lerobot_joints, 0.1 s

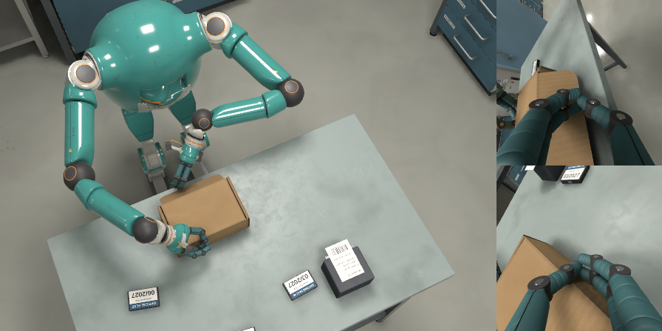R joints 95 46 -44 61 97 -71 89, 701 -85 920, 22 63 -74, 55 -71 -44, 0, tips 0 -4 145, 12 6 146, -12 4 147. L joints 99 49 -71 127 -138 58 -97, 467 -88 901, 45 -63 -63, -68 21 -70, 0, tips 0 5 145, 12 -4 146, -12 -3 145. Torso joints 387. Base. Camera 1249 -215 2620, -39 19 -90, 42 91 1
{"right_j1.pos": 95.3, "right_j2.pos": 46.5, "right_j3.pos": -44.1, "right_j4.pos": 61.2, "right_j5.pos": 97.5, "right_j6.pos": -70.9, "right_j7.pos": 88.9, "right_grip.pos": 0, "right_thumb_x.pos": 0.0, "right_thumb_y.pos": -3.8, "right_thumb_z.pos": 144.9, "right_index_x.pos": 11.5, "right_index_y.pos": 5.6, "right_index_z.pos": 146.1, "right_middle_x.pos": -11.5, "right_middle_y.pos": 4.3, "right_middle_z.pos": 146.6, "left_j1.pos": 99.0, "left_j2.pos": 48.7, "left_j3.pos": -70.9, "left_j4.pos": 127.2, "left_j5.pos": -138.3, "left_j6.pos": 58.0, "left_j7.pos": -97.3, "left_grip.pos": 0, "left_thumb_x.pos": 0.0, "left_thumb_y.pos": 5.4, "left_thumb_z.pos": 144.8, "left_index_x.pos": 11.5, "left_index_y.pos": -4.3, "left_index_z.pos": 146.1, "left_middle_x.pos": -11.5, "left_middle_y.pos": -3.2, "left_middle_z.pos": 145.0, "t1.pos": 387.4, "forward.pos": 0.0, "left.pos": 0.0, "turn_left.pos": 0.0}

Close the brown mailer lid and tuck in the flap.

{"right_j1.pos": 95.0, "right_j2.pos": 46.5, "right_j3.pos": -44.1, "right_j4.pos": 61.5, "right_j5.pos": 97.3, "right_j6.pos": -70.7, "right_j7.pos": 88.9, "right_grip.pos": 0, "right_thumb_x.pos": 0.0, "right_thumb_y.pos": -1.8, "right_thumb_z.pos": 143.8, "right_index_x.pos": 11.5, "right_index_y.pos": 4.7, "right_index_z.pos": 145.3, "right_middle_x.pos": -11.5, "right_middle_y.pos": 1.4, "right_middle_z.pos": 145.5, "left_j1.pos": 103.6, "left_j2.pos": 51.4, "left_j3.pos": -73.1, "left_j4.pos": 129.1, "left_j5.pos": -131.1, "left_j6.pos": 53.6, "left_j7.pos": -104.5, "left_grip.pos": 0, "left_thumb_x.pos": 0.0, "left_thumb_y.pos": 3.4, "left_thumb_z.pos": 143.9, "left_index_x.pos": 11.5, "left_index_y.pos": -3.2, "left_index_z.pos": 145.6, "left_middle_x.pos": -11.5, "left_middle_y.pos": -2.7, "left_middle_z.pos": 145.1, "t1.pos": 387.6, "forward.pos": -0.1, "left.pos": 0.1, "turn_left.pos": 0.0}
